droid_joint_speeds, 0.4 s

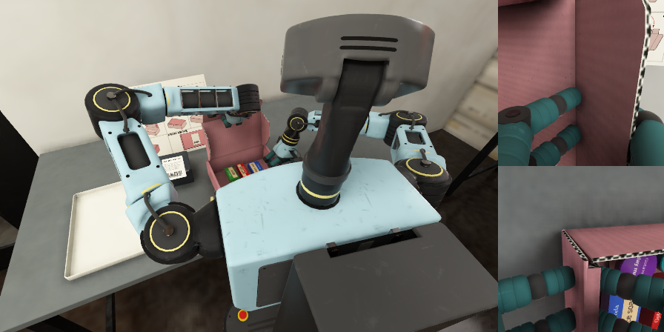R joints 79 42 -91 104 -89 72 139, 442 -86 41, -6 27 -96, -18 94 28, 5, tips 19 -10 108, 19 11 108, -19 11 108, -19 -11 108. L joints 115 26 -105 111 -120 83 99, 554 72 240, 74 15 -65, 64 12 76, 0, tips 19 7 132, 19 -7 131, -19 -7 130, -19 8 131. Torso joints 641. Base. Camera -160 160 701, 69 -16 -70, -22 -97 0

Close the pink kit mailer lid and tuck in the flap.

[0.00, 0.00, 0.00, 0.00, 0.00, 0.00, 0.00, 1.00, 0.000, 0.000, 0.000, 0.000, 0.000, 0.000, 0.000, 0.000, 0.000, 0.000, 0.000, 0.000, -0.09, -0.18, -0.38, 0.18, -0.94, 0.27, 0.58, 1.00, 0.000, 0.000, 0.000, 0.000, -0.003, 0.004, 0.000, -0.002, 0.000, 0.000, 0.000, 0.000, 0.000, 0.000, 0.000, 0.000]
